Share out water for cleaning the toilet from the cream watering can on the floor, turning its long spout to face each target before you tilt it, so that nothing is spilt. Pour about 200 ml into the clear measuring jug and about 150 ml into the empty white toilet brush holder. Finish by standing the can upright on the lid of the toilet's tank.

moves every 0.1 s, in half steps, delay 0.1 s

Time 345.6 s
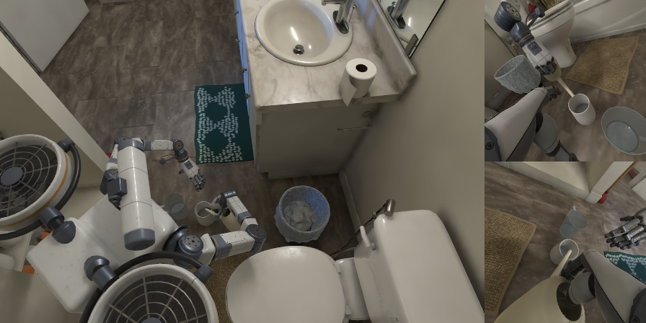C560 R468847372526595484414531541000t517541621i521551624m505552624r487548621l473551609e505765319 L421842414486598484425500567096t514527614i521379614m504378615r487378612l472382591e366757415

R505506497503500505500
R510512495508500513500
R515518492511500518500
R516524491513500523500
R518526489514500526500
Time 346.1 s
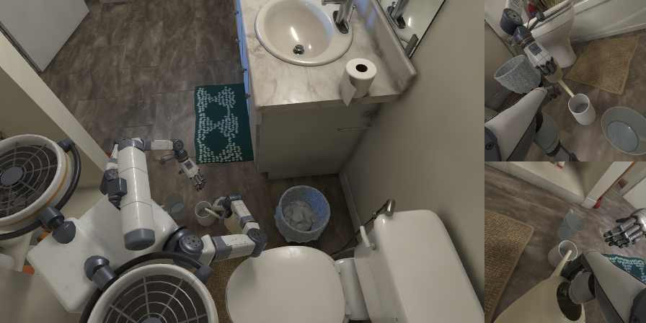C560 R470850371517598489412520542000t516541621i521551624m505552624r487548621l473551609e505767315 L421842414486598484425500567096t514527614i521379614m504378615r487378612l472382591e365757415

R520526490515500524500
R519522494513500519500
R513518494509500516500i498474484m500490494r501500500
R505508497506500508500
R502502501
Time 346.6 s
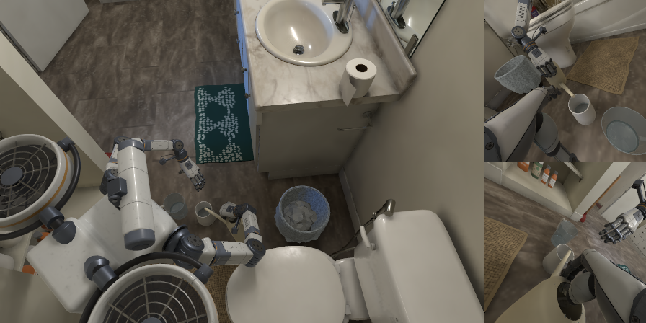C560 R474856369495600501410495543000t516540621i521551624m504552624r488548621l473551609e503772307 L421842414486598484425500567096t514527614i521379614m504378615r487378612l472382591e365757415

R502498501
Rt504526487i499475485m502491495r500496498
R500498500500500500500
R501498503500502500500
R500496506501506503500m501492495r500499500
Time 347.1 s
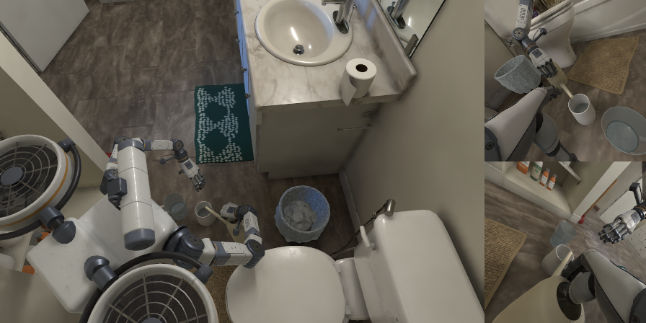C560 R474857369493600503410493543000t517540621i520551624m504551624r488547621l473551609e502772307 L421842414486598484425500567096t514527614i521379614m504378615r487378612l472382591e365757415

R501492511505510504500
R502492513506514506500r500501500
R502490518509516510500
R501488522511520512500
R499492521511522512500t503526487m500492496r501496498
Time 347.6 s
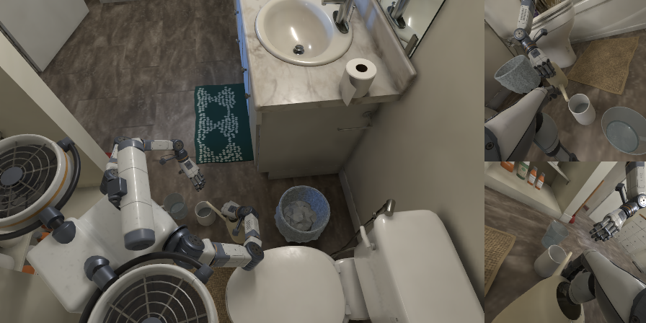C560 R474855373488599509416485552000t517540621i520551624m505552624r488548621l473551609e501774304 L421842414486598484425500567096t514527614i521379614m504378615r487378612l472382591e365757415

R499498523511522512500r501497499
R499510523511524510500
R499524521512524508500e472526501
R497530516510520508500e468524506
R498528512506516506500e468522508
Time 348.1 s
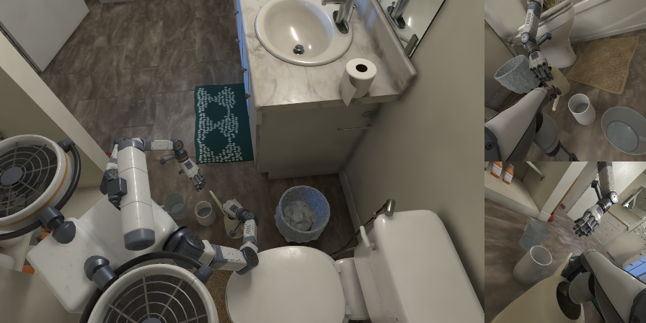C560 R473857379480595523431469566000t517540621i520551624m504551624r488547621l473551609e495779302 L421842414486598484425500567096t514527614i521379614m504378615r487378612l472382591e365757415

R499520508505512504500e475518506
R499512504502508501500e487512502
R499504502500504500500e496504501
Rt503527486m501492495r500499500e500502500
hold
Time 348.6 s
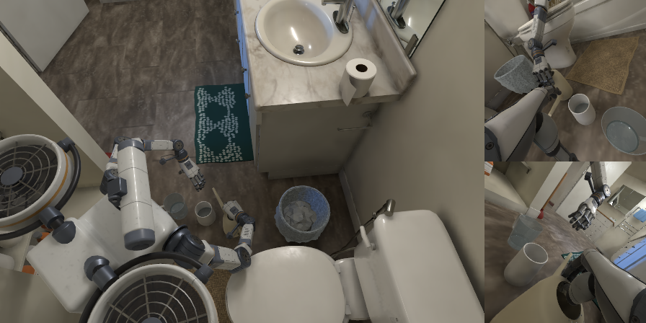C560 R473862381479593530439464571000t517540621i520551624m504551624r488546621l473551609e489783303 L421842414486598484425500567096t514527614i521379614m504378615r487378612l472382591e366757415

hold
R501506498501498498500r499501500 L500500500
R501512498503498499500
R501518496504496499500m501493496r500499499
R501520496504496499500
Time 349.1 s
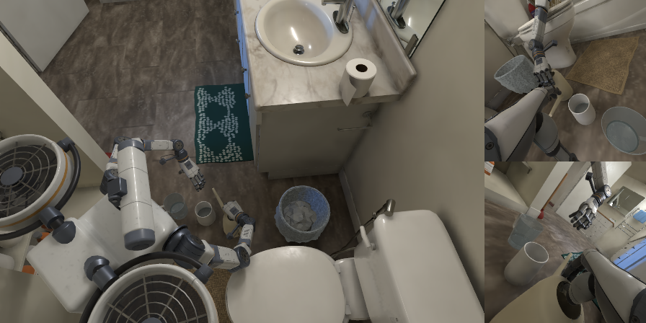C560 R473863381479593531439463570000t517540621i520551624m504551624r488547621l473551609e488784304 L421842414486598484425500567096t514527614i521379614m504378615r487378612l472382591e365757415

R499518496504496499500
R499514496504496499500
R501508498
hold
hold
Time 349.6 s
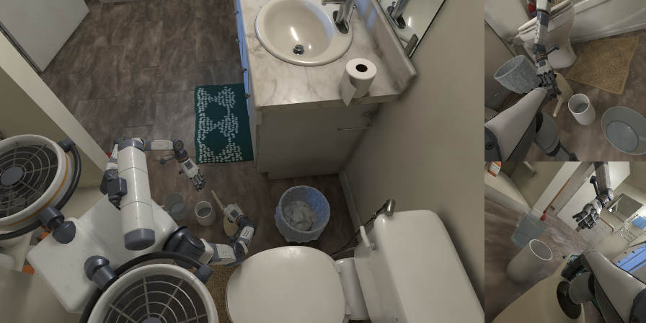C560 R473868380478591534436460566000t517540621i520551624m505551624r488546621l473551609e484785309 L421842414486598484425500567096t514527614i521379614m504378615r487378612l472382591e365757415

hold
R500504500t501514494i499487494m500497498
R500504500498500499500t500501500i500499500m500499500r500499500
R500502500497500497500t500498500i501502500m500502500r500502500l500502500
R501502498493500496500t501496500i502504500m500504500r500505500l500505500
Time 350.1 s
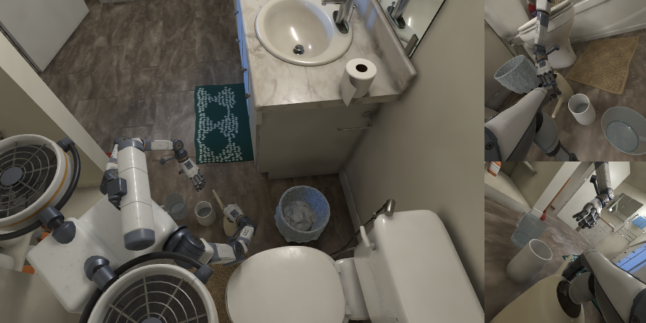C560 R472868380478592533436460566000t516540621i518552625m505552624r488546620l473551609e484785310 L421842414486598484425500567096t514527614i521379614m504378615r487378612l472382591e366757415

R500502500491500495500t500488501i501515501m500509499r499517501l500515500
R499498502490500492500t499477502i500525499m500523500r499527502l499520501
R499496502485500489500t499483502i500520500m499519501r500522501l499517501
R499496502481500487500i500510500m499514502r501512500l500514500e530482498
R499496504481500487500t499497501r500506499
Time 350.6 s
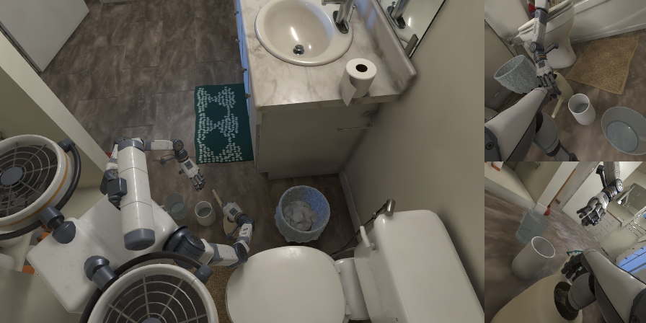C560 R472868380484596525434471569038t516520623i520575625m505572624r487571622l472571610e487784307 L421842414486598484425500567096t514527614i521379614m504378615r487378612l472382591e366757415

R497496501483500488500m499502500
R497496503481500487500r500503500
R499492502481500487500l500501500
R501486503
R500480500
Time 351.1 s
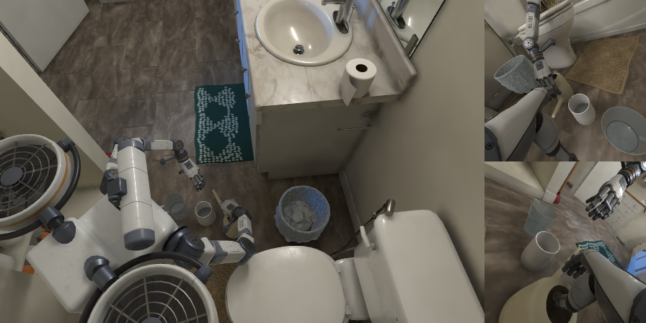C560 R472867380496600507432492573044t515517624i520576625m504576625r488577622l472578609e495778311 L421842414486598484425500567096t514527614i521379614m504378615r487378612l472382591e366757415

R498466499e531474496
R502452501e540464495
R502448501
R500448500
R498460499
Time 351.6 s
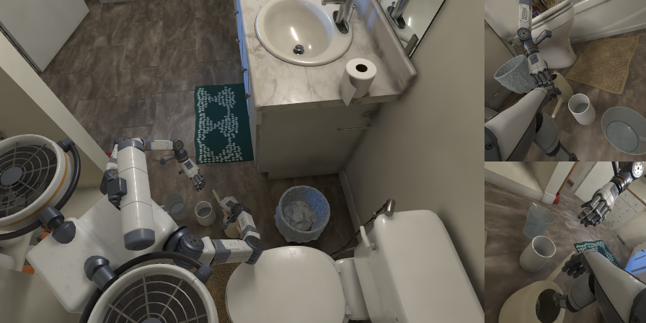C560 R473857380497600507432493573044t515517624i520576625m504577625r488577622l472579609e503770310 L421842414486598484425500567096t514527614i521379614m504378615r487378612l472382591e366757415

R498474499498500499500
R500490500
hold
R500500500
hold
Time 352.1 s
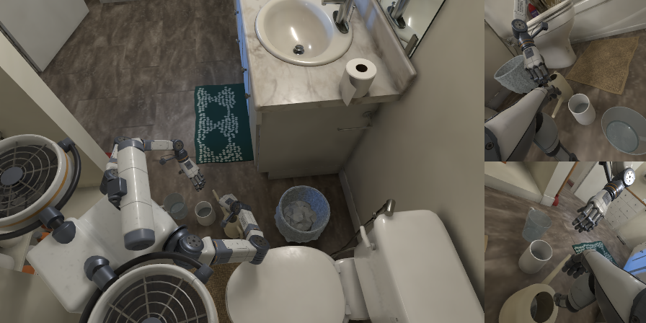C560 R473851380497600506432494573044t515517624i520576625m504577625r488577622l472579609e507766309 L421842414486598484425500567096t514527614i521379614m504378615r487378612l472382591e366757415

hold
Rt500494501i501509500m500503501
Rt499476500i501527496m500518499r500510500l500504500
Rt499460493i501543488m500535494r500523498l499514497
Rt498457485i500541484m500542488r500542489l498530488
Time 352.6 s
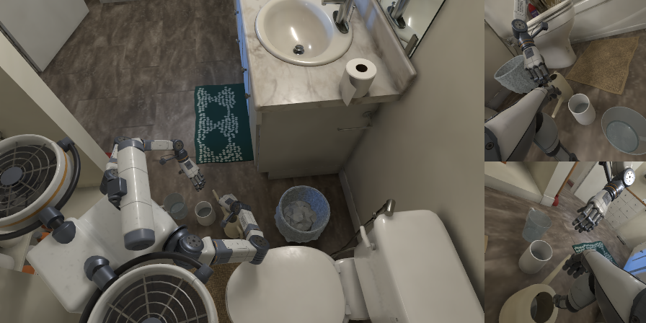C560 R472851380497600506432494573059t515510626i521586625m504581626r488579622l472580609e507766309 L421842414486598484425500567096t514527614i521379614m504378615r487378612l472382591e366757415

Rt499469483i499525487m500535485r500541485l497535481
Rt501483487i500513491r500529486l499529481
Rt502493493m500510493r500515491l500516487
Rl500507493
Rt501503503i500496504m500496504r500496504l502498503
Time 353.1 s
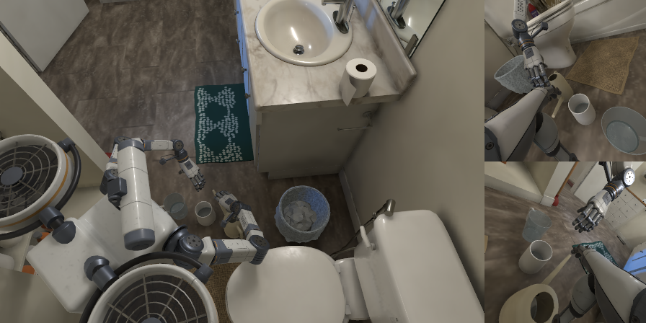C560 R472851380497600506432494573096t514465608i521629608m504628610r488628606l470621588e507766309 L421842414486598484425500567096t514527614i521379614m504378615r487378612l472382591e366757415

R501500498501504496500t500505504r500495504
R501502496500508494500t500505504i500495504r500494505
R499502496501512490500t500504504i500496504m500496503r500496503
R496502494503516486500
R494502494505518485500t500502501i500499500m500499500r500499501
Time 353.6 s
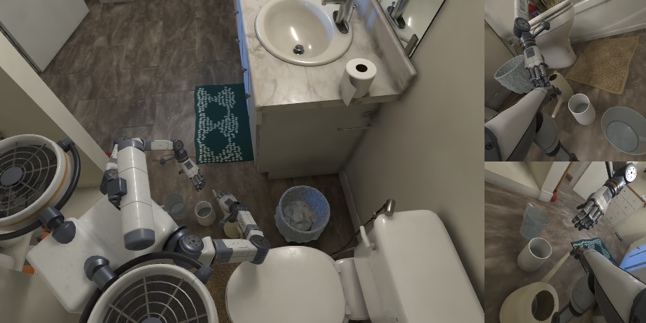C560 R473851380502600506436497576096t515469612i521624612m504624614r488624610l471619590e508765309 L421842414486598484425500567096t514527614i521379614m504378615r487378612l472382591e366757415

R496504494506522483500t500506503i500494502m500497501
R498504493505526479500t500501500i500499500m501500500
R501504492504526476500
R500504494506526477500m500501500
R499506496506526477500
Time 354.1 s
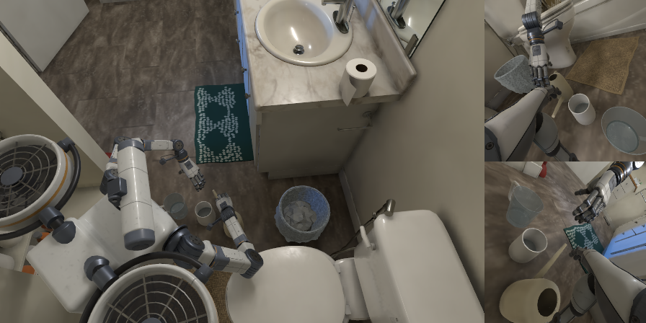C560 R472852378518598508451502587096t515473615i521620614m504621615r488623611l471619590e499776298 L421842414486598484425500567096t514527614i521379614m504378615r487378612l472382591e366757415

R498506493506524477500
R498504493506524477500
R498504493504526476500
R497504495503526478500
R498506493505524479500
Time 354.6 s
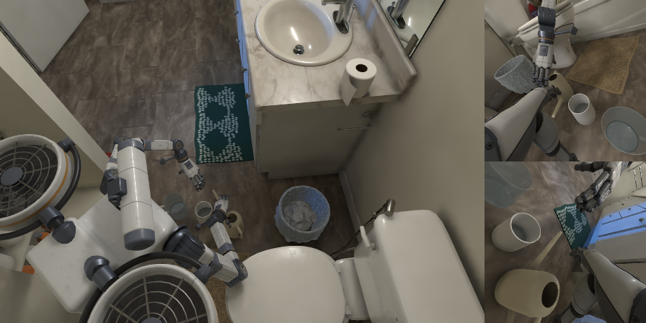C560 R473853376540591505474506596096t515472613i521621614m504622615r488623611l471619590e485785292 L421842414486598484425500567096t514527614i521379614m504378615r487378612l472382591e366757415

R498506493506524477500
R498506493504524476500e454518512
R497506495503524478500
R497506495503524478500
R497506495505524479500
